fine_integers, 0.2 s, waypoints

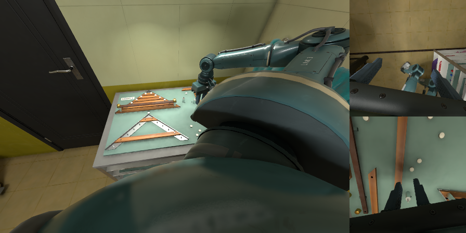R 276 -529 81, 0 1 -100, 40 92 1, 26. L 302 435 237, 1 0 -100, 52 -85 0, 110. Base. Head -51 48. Camera 79 -61 503, 42 -52 -75, -78 -63 0
27632,-52896,8079,6333,30758,111,2621,30190,43540,23749,30242,8486,162,11000,0,0,0,-8910,8422

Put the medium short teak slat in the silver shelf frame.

26181,-57926,8079,9135,30096,3,2621,30203,43531,23747,30247,8485,160,11000,6,-9,1,-8906,8421
